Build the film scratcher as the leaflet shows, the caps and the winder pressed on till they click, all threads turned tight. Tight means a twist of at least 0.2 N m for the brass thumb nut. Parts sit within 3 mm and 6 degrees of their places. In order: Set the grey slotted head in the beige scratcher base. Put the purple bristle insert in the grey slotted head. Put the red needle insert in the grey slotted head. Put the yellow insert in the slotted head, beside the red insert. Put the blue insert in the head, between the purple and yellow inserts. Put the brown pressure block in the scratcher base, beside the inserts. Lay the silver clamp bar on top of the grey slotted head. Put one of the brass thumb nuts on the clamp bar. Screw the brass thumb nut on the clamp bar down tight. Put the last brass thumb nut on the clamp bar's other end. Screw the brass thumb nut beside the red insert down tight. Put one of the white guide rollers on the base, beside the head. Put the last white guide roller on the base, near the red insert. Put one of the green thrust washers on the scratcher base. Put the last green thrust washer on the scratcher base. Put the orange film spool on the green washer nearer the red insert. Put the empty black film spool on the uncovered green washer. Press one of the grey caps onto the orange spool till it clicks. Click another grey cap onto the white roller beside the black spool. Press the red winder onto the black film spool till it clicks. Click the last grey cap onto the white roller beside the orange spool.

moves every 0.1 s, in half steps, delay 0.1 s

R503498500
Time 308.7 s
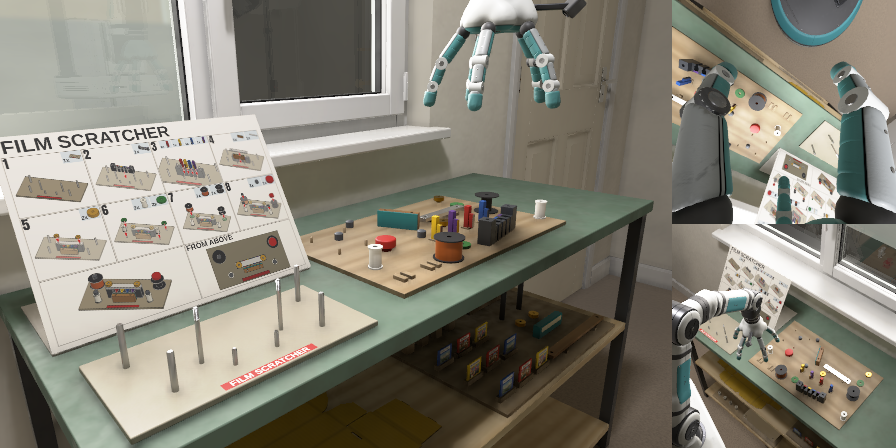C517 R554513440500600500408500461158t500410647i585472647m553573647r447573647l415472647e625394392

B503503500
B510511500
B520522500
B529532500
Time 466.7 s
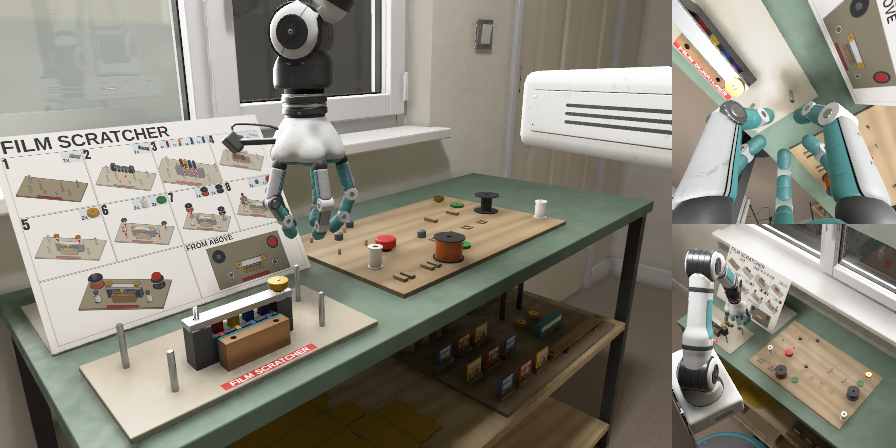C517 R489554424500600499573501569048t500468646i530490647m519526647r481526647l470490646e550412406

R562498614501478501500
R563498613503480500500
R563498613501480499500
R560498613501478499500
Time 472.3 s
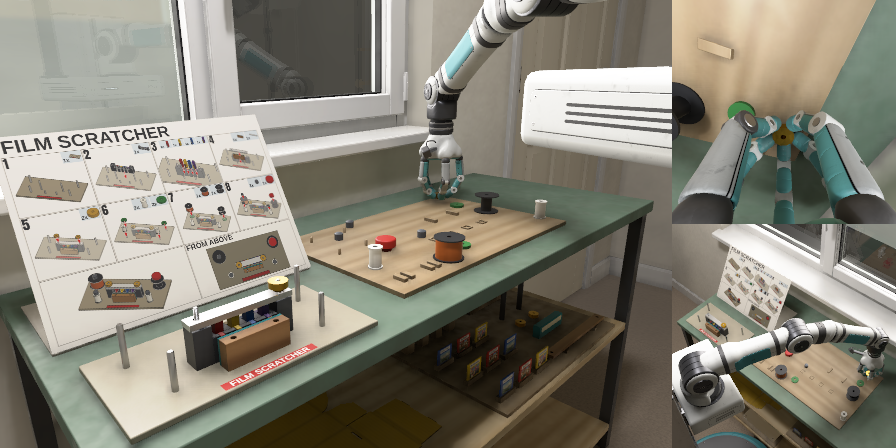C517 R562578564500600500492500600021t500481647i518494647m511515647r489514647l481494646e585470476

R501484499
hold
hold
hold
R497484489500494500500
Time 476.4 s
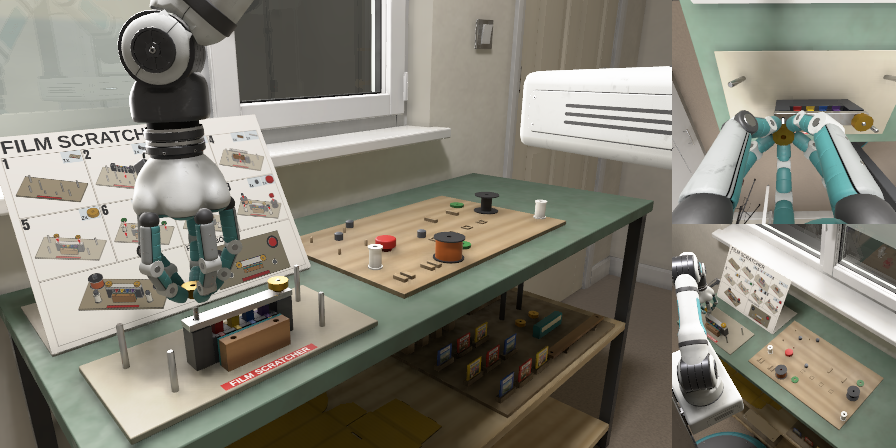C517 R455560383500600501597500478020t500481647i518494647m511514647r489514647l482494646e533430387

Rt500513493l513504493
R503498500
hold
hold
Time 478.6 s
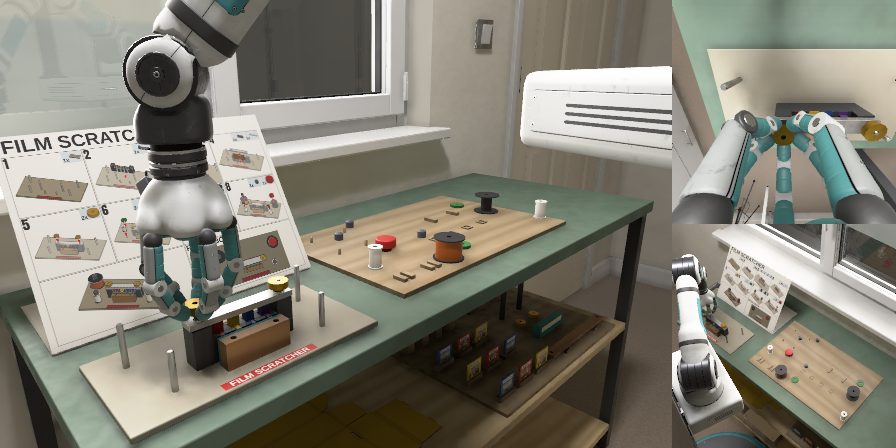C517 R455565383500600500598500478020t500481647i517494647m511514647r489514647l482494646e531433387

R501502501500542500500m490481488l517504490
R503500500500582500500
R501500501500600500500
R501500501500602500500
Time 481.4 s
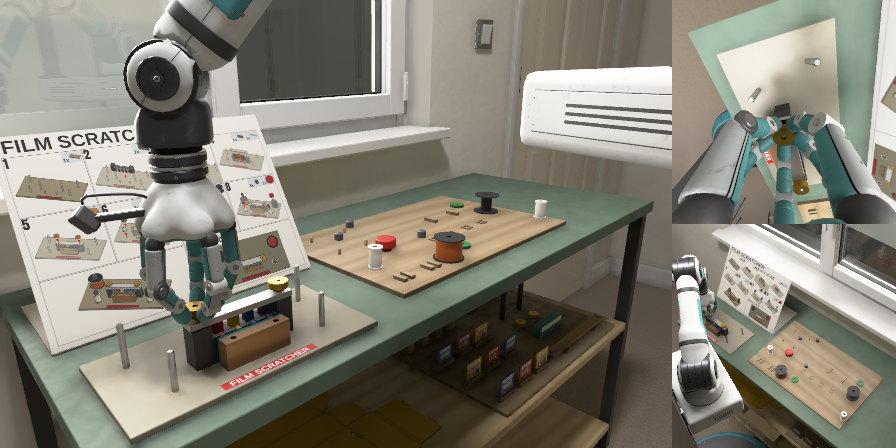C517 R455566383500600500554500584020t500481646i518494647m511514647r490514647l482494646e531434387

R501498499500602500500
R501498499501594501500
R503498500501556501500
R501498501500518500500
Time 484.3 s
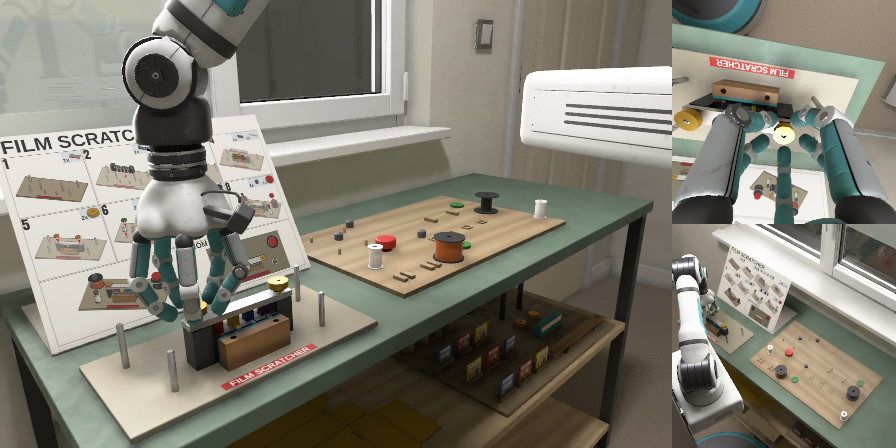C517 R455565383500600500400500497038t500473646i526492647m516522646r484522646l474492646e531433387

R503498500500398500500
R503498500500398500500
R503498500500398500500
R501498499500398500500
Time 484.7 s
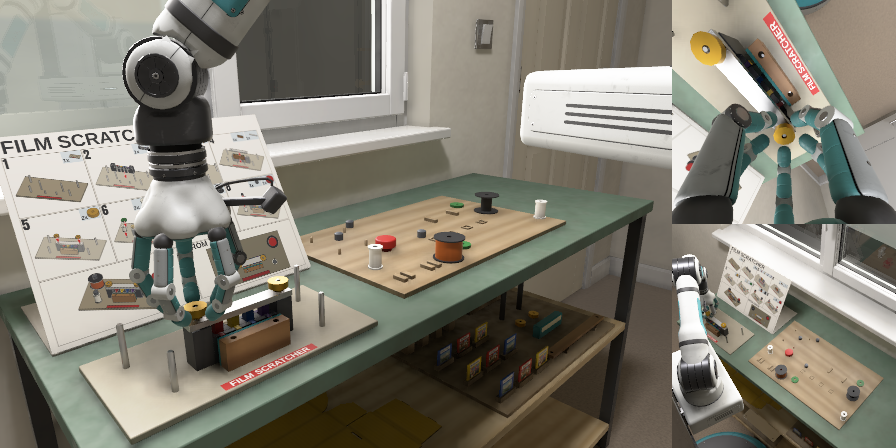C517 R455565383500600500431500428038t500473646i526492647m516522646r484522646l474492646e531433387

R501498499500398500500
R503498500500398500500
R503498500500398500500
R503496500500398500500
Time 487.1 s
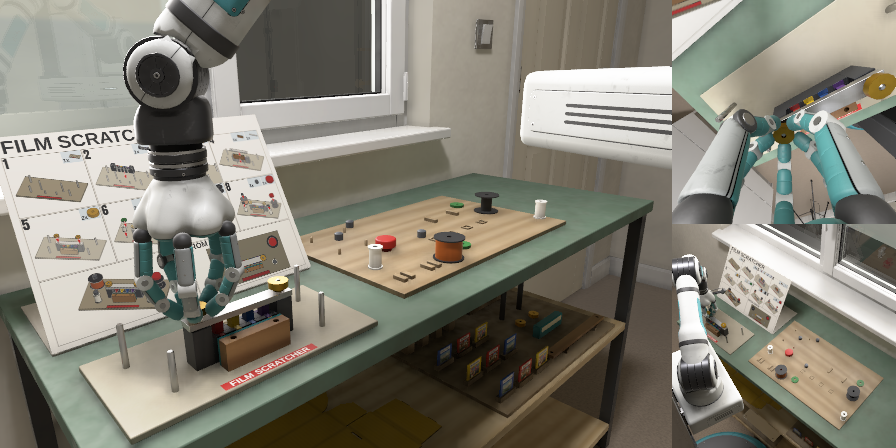C517 R455565383500600500566500425023t500480646i518493647m512515647r489516647l481494647e531433387

R501498499500602500500t500514493r511483489l518506489
R501496499500604500500r511483488
R501496499500604500500m489484489
R500496500500602500500
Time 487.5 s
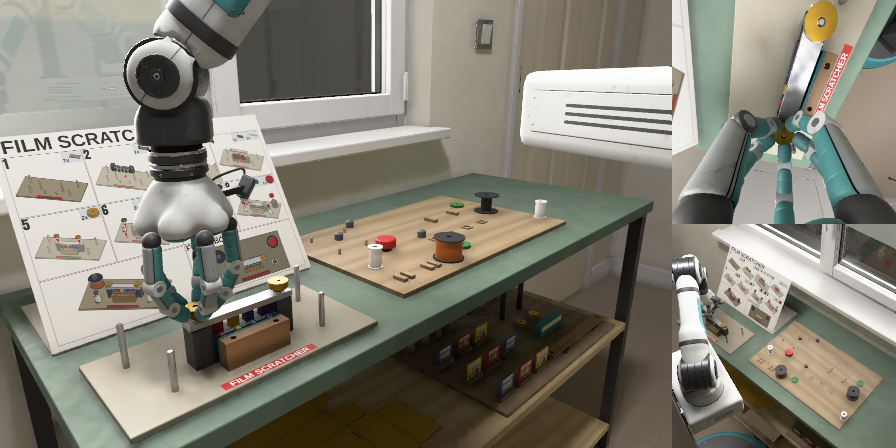C517 R455565383500600500494500400021t500482646i517493647m511515646r490515646l482494646e531433387

R501496501500602500500i481509488
R501496501501602501500
R501498501500604500500r510482489
R503498500500604500500
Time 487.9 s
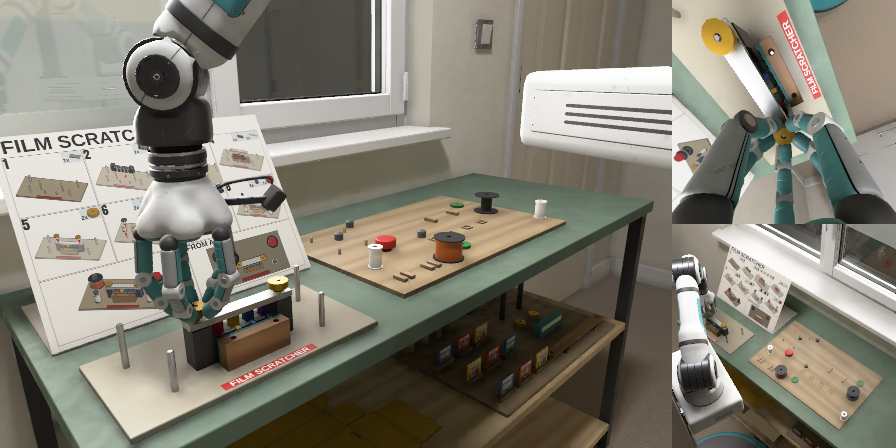C517 R455565383500600500427500432021t500482646i517493647m511515646r490516646l482494646e531433387

R503496500500602500500
R501498501500602500500
R501498501500602500500
R501496501500602500500
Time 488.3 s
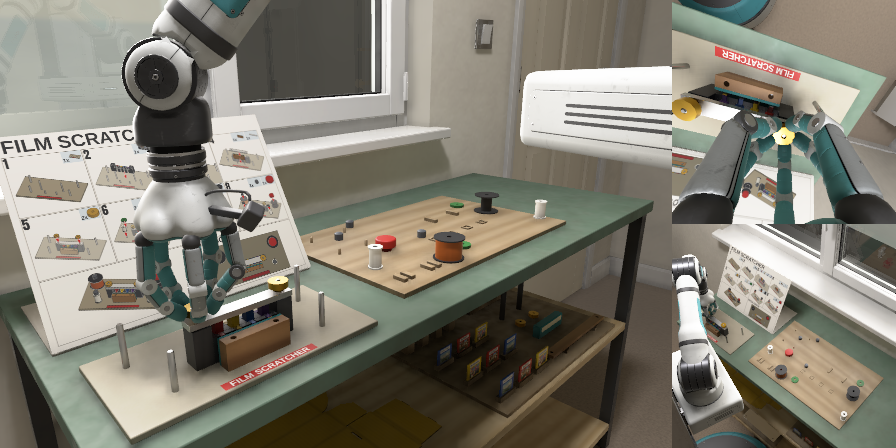C517 R455565383500600500400500503021t500482646i517494647m511515646r490515646l482494646e531434387

R501498501500604500500
R503498500500604500500
R503498500501602501500
R503498500501602501500
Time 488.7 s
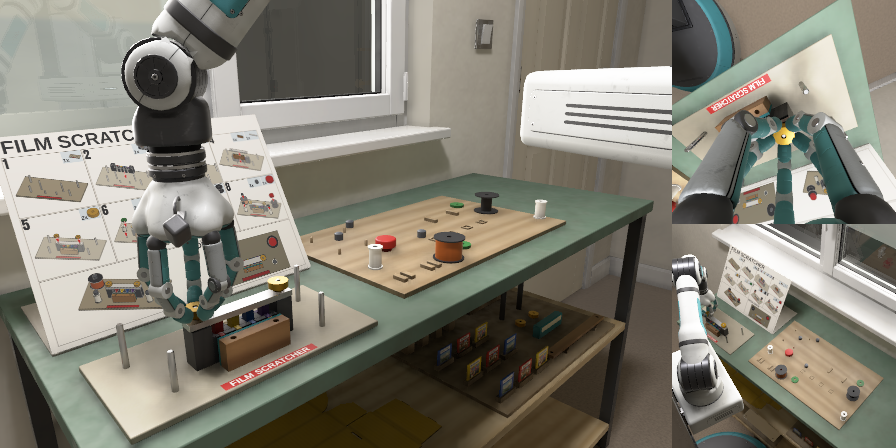C517 R455566383500600500431500572021t500482646i517494647m511515646r490515646l482494646e531434387

R503498500500602500500i482510488r509482488
R503498500500604500500
R503498500500604500500
R503498500500602500500
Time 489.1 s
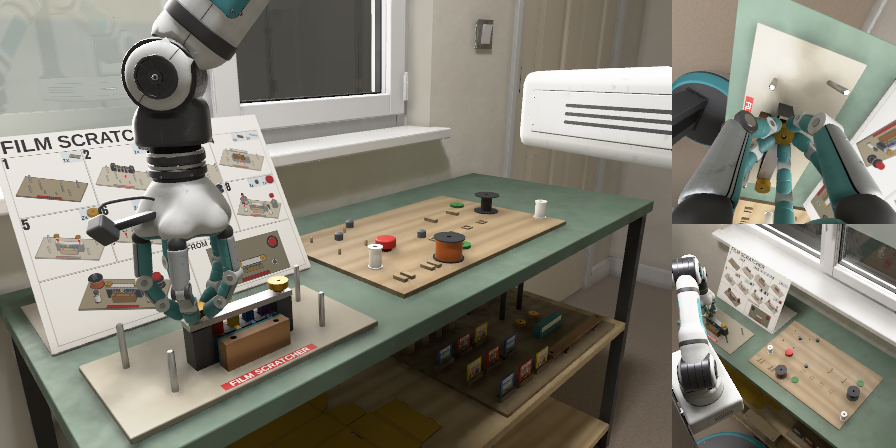C517 R455566383500600500501500600021t500482646i517494646m510515646r489515646l482494646e531434387

R503498500500602500500
R503498500500602500500
R503498500500602500500
R503498500501604501500i482509489m491483489l517507489
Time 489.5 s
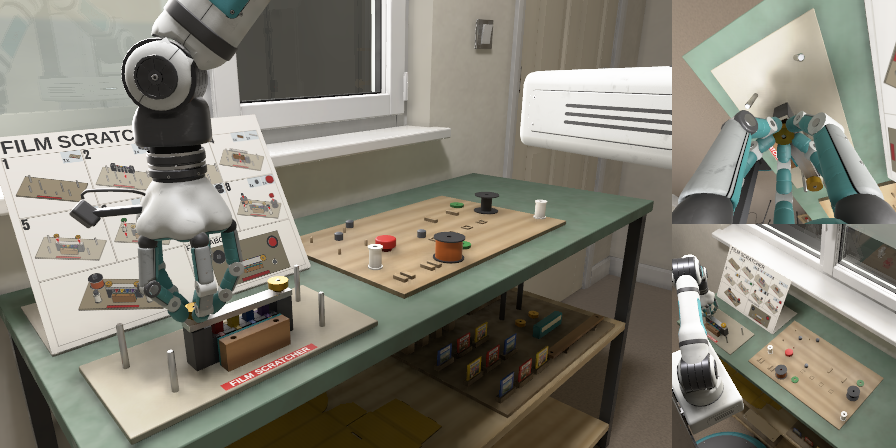C517 R455566383500600500570500571021t500482646i517494646m510515646r489515646l482494646e531434387

R503498500501594501500
R503498500500556500500
hold
hold
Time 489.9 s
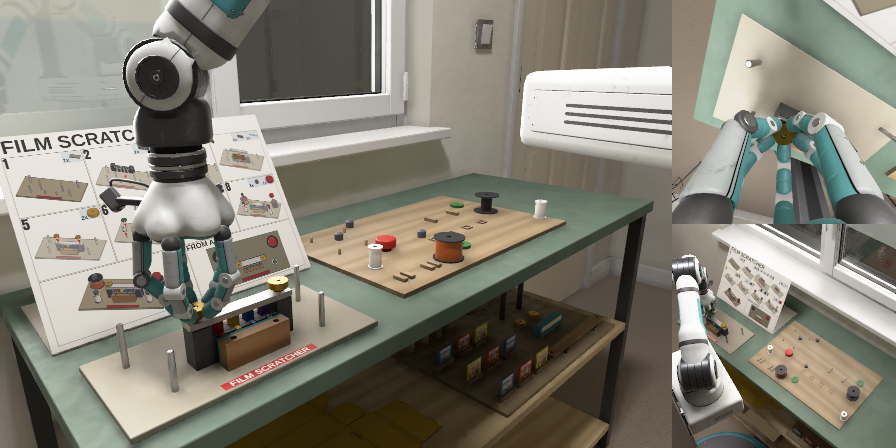C517 R455566383500600500597500525021t500482646i517494647m511515646r489515646l482494646e531434387

Rt500512493i482508489m491484490r510483489l516507490
R503496500500498500500t500506497i491504496m495492496r505492496l508503496
R503496500500496500500t500499500i500501500m500499500r500499500l501500500
R503498500500496500500i501500500m500501500r499500500l499500500
R503498500500494500500r500500499
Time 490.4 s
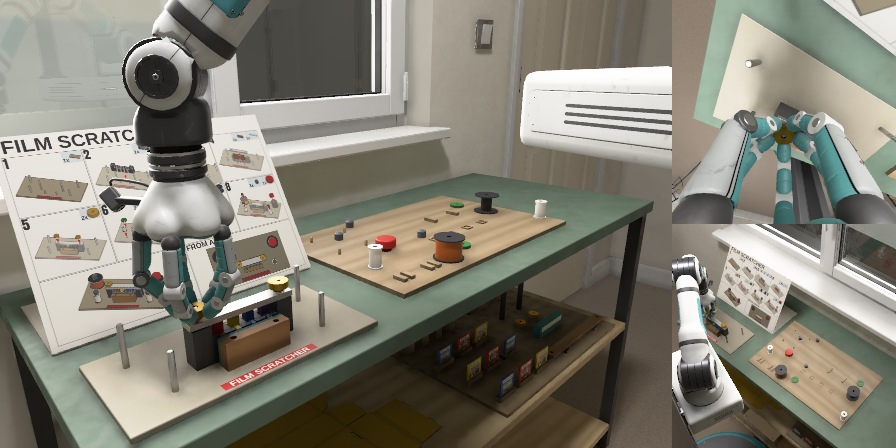C517 R455565383500600500596500527022t500481646i518494647m511515647r489516647l481493646e531434387

R501498499500492500500t500500499i500500499m501500499r500501499l500500499
R501498499500482500500t500499499i501500499m501501499r499501499l499500499
R503498500499448501500t500495500i506498500m504504500r497505500l495499500
R503498500499416501500t500493500i508497499m505506499r496505500l493498500
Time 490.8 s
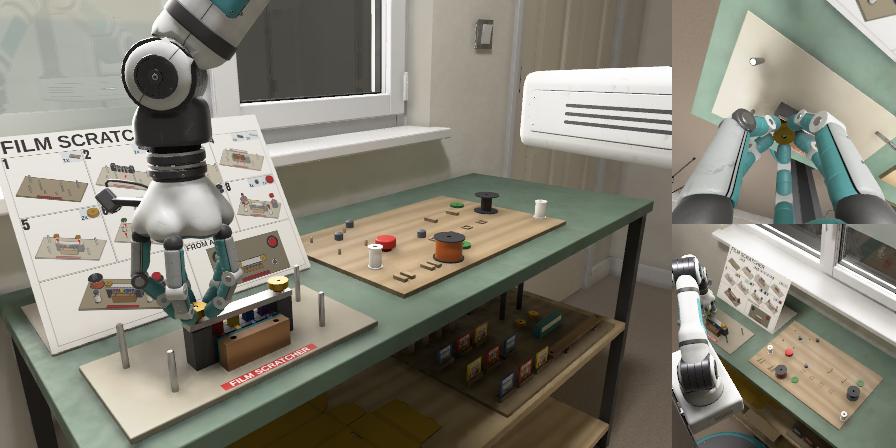C517 R455566383500600500594500534025t500479646i519494647m512517646r488517646l480493646e531434387

R501498501500402500500t500495501i506498500m504505500l495499501
R501498501500398500500i503499500m502502500
R503498500500396500500
R503498500500398500500m500500501
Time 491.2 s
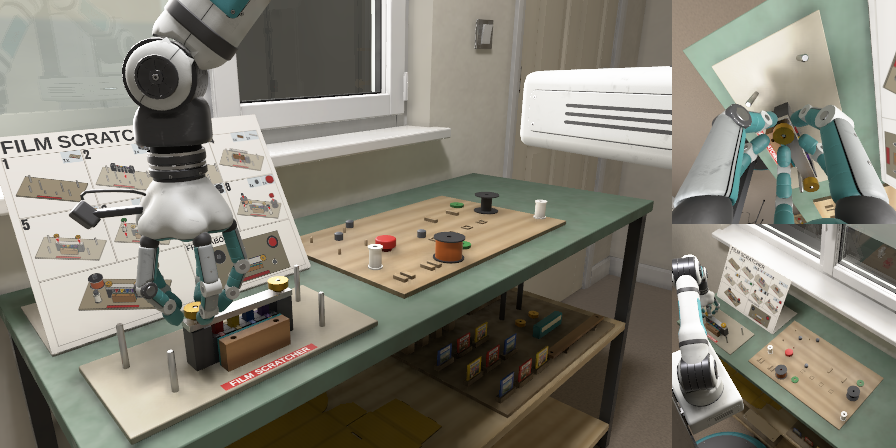C517 R455566383500600500551500586038t500473647i526491646m516522646r484522646l474492646e531434387

R501498499500398500500
R501498499500398500500
R503498500500398500500
R503498500500398500500
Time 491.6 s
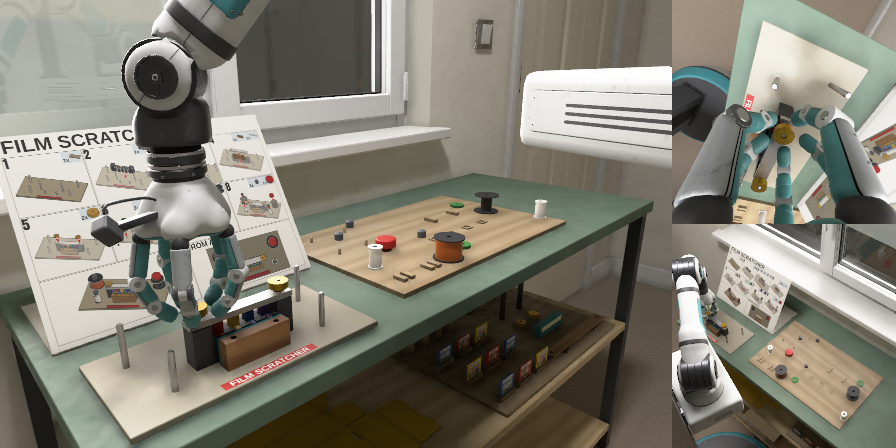C517 R455566383500600500476500597038t500473647i526491646m516522647r484522646l474492647e531434387

R501498501500396500500
R503498500500396500500
R503498500500398500500
R501496499500398500500
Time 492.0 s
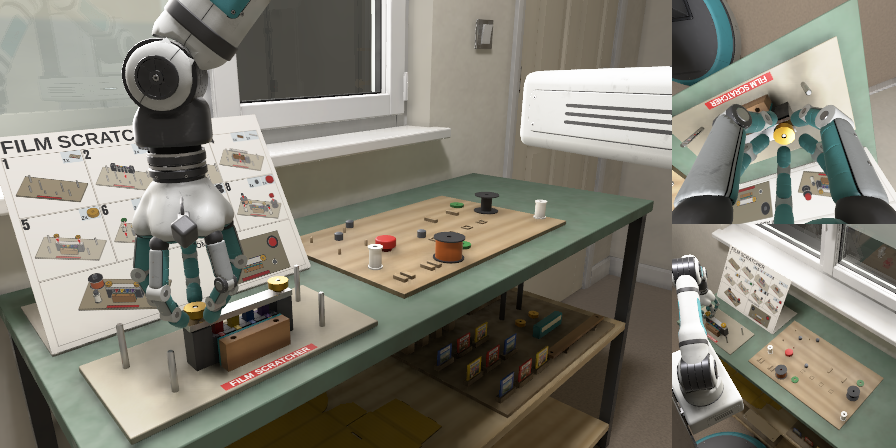C517 R455566383500600500415500552038t500473647i526491646m516522647r484522646l474492647e531434387

R500496500500398500500
R501498501500398500500
R503498500500398500500
R503498500500398500500
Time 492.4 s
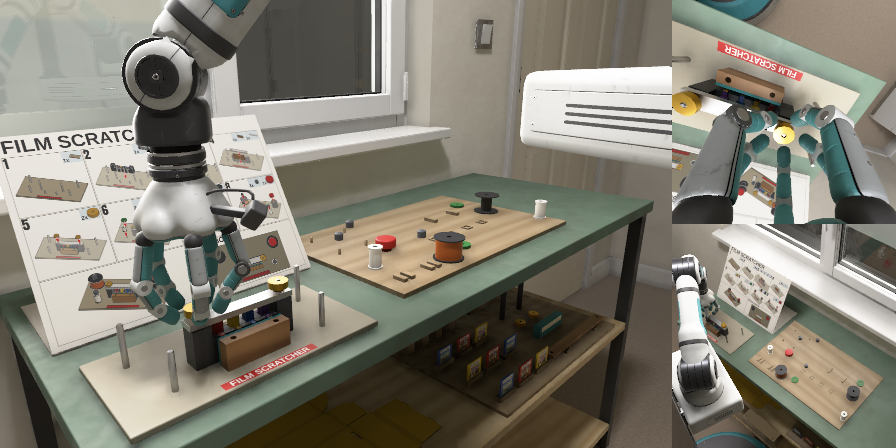C517 R455565383500600500402500478038t500473647i526491646m516522647r484522646l474492647e531434387

R503498500500398500500
R503498500500398500500
R503498500500398500500
R501498499500396500500
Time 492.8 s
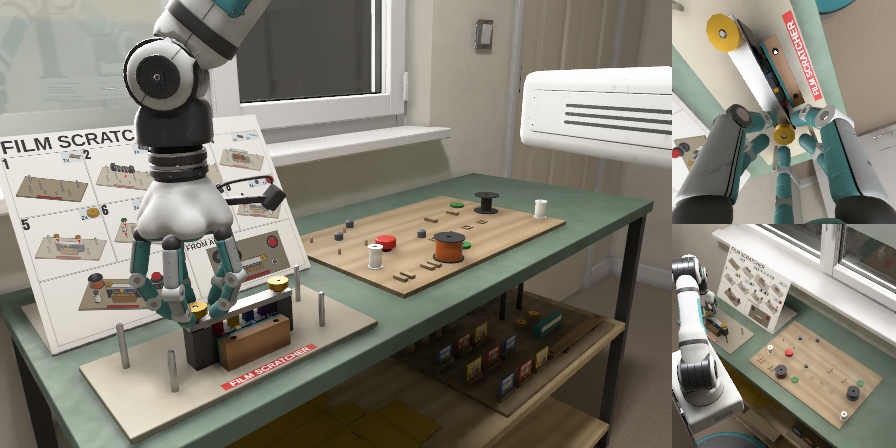C517 R455566383500600500445500417038t500473647i526491646m516522647r484522646l474492647e531433387

R501498499500396500500
R503498500500398500500
R503498500500398500500
R501498501500398500500
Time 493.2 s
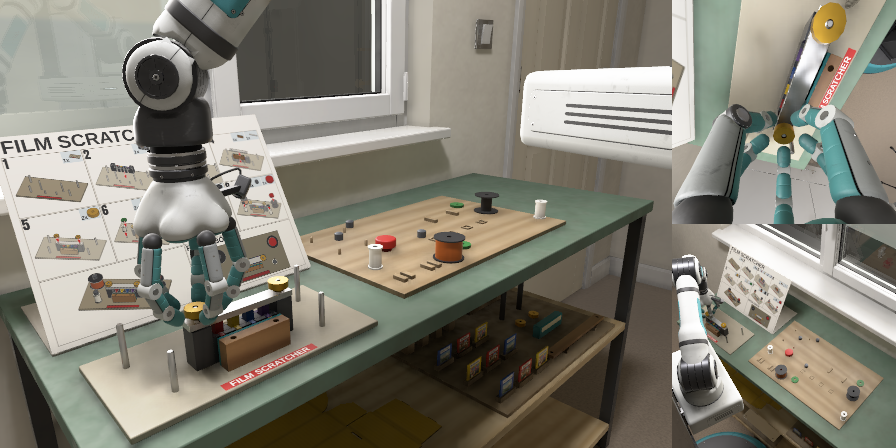C517 R455566383500600500519500402038t500473647i526491646m516522647r484522646l474492647e531434387

R501498501500398500500
R503498500500398500500
R503498500500398500500
R503498500499408501500
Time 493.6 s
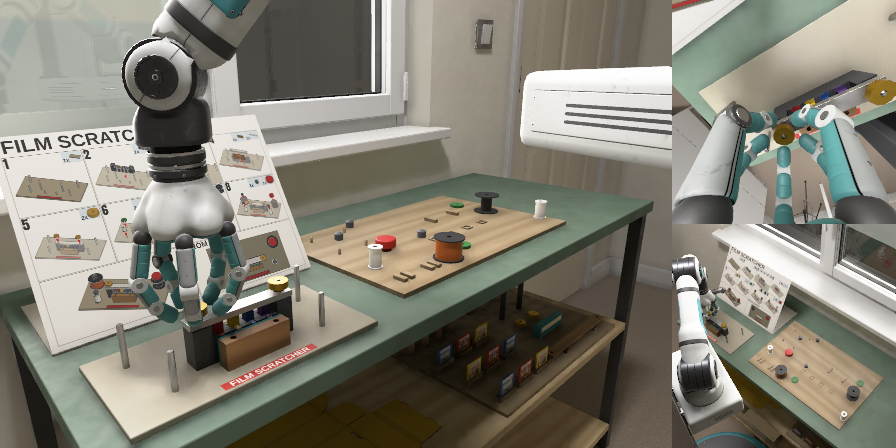C517 R455566383500600500582500443038t500473647i526491646m516522647r484522646l474492647e531434387

R503498500499444501500
hold
hold
Rt500501500
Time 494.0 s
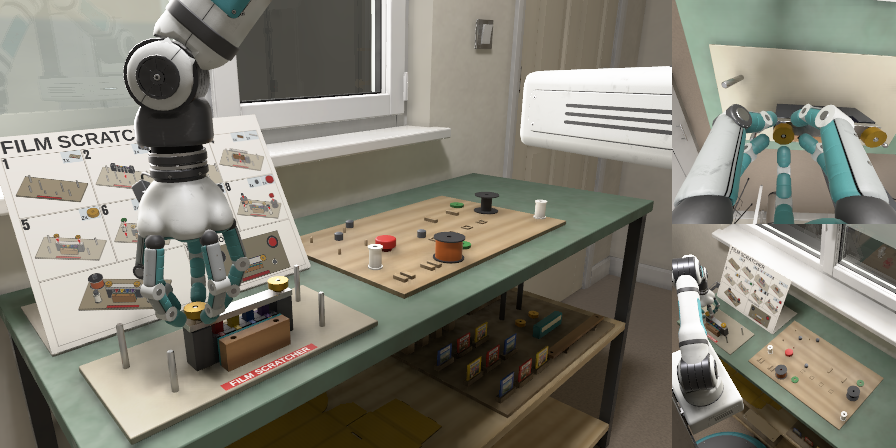C517 R455566383500600500599500484038t500473647i526491646m516522647r484522646l474492647e531434387

Rt500504500i497501500m497497500r502498500l504501500
R501498499501504501500t500505500i496502500m497496500r503497500l505501500
Rt500505500i496502500m497496500r503497500l505502500
R503496500500506500500t500505500i496502500m497495500r503496500l505502500
R503496500500510500500t500505500i495501500m497495500r502496500l505502500
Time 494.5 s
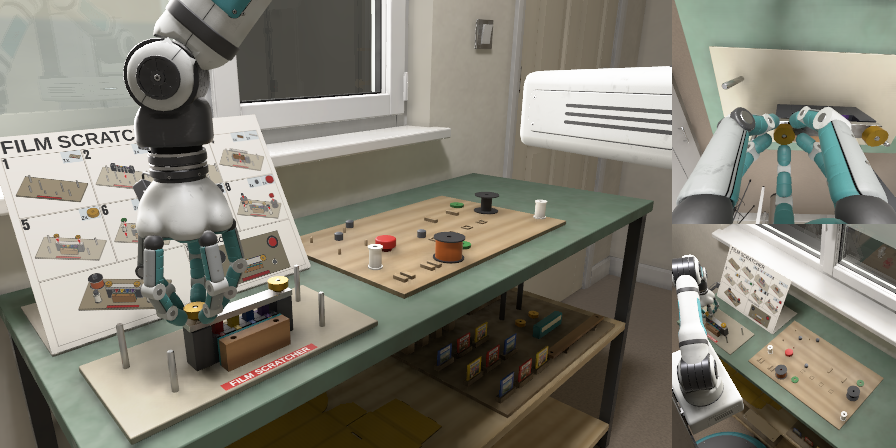C517 R455566383500600500598501482030t500478647i523493647m514519647r486520646l478493647e531433387

R501498501500518500500t500505500i495501500m496495500r502496500l505502500
R503500500500550500500t500500499i495501500m499499499r503496500l501500499
R503500500500584500500t500503498i499501499m497497498r501499499l503500498
R503500500500600500500t500508496i492503495m493491494r505493495l511502495
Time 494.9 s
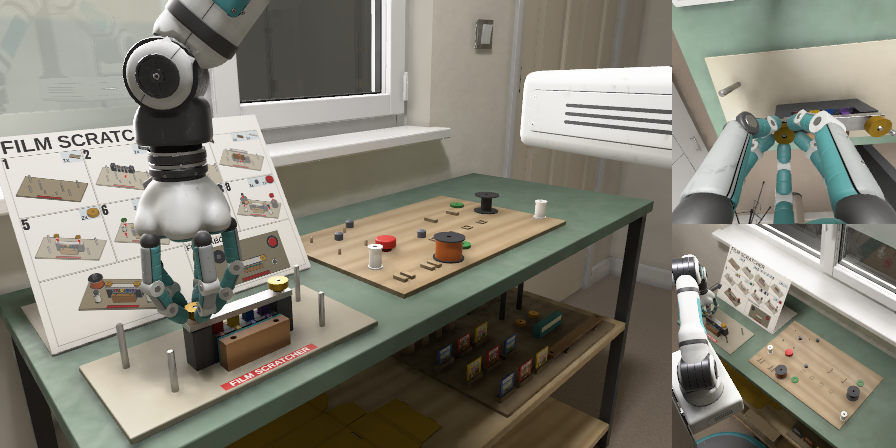C517 R455565383500600500593500462024t500481648i519493647m512516648r488516647l481494647e531433387

R503498500500602500500t500514494i485506491m489485491r509487491l518505491
R503498500500602500500t500516492i481507489m486482488r511484489l521506488
R503498500500604500500i482507489
R501498499500604500500
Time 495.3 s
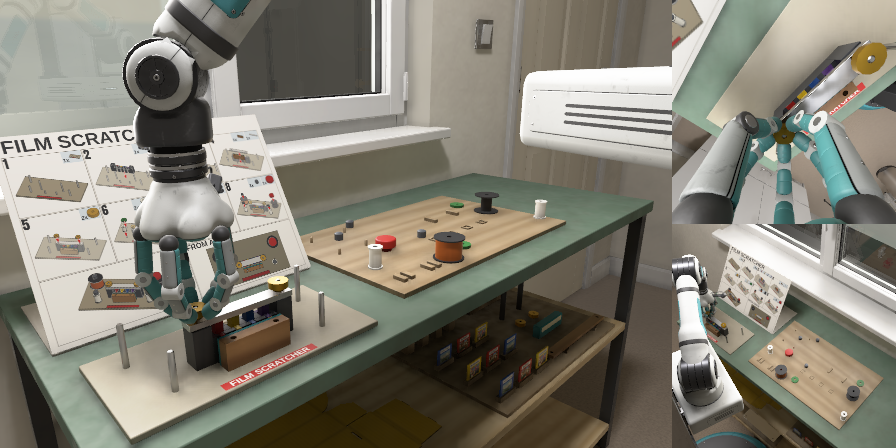C517 R455566383500600500542500409021t500482647i517494646m511515647r489516646l482494647e531434387

R501498499500602500500i483507490
R501498499500602500500
R501498499500602500500
R501498499500604500500
